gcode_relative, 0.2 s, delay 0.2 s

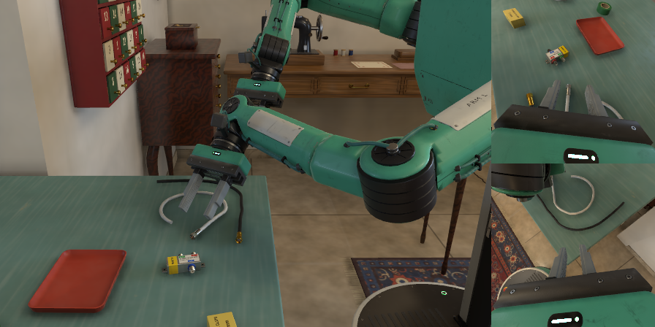R 594 -76 114, 34 49 -80, 81 -58 -1, 24. L 724 181 52, 47 60 -64, 79 -61 1, 46. Camera 731 940 453, -12 -92 -38, -99 13 0

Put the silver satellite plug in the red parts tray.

T2 G91 G1 X0.6 Y-0.5 Z-0.7
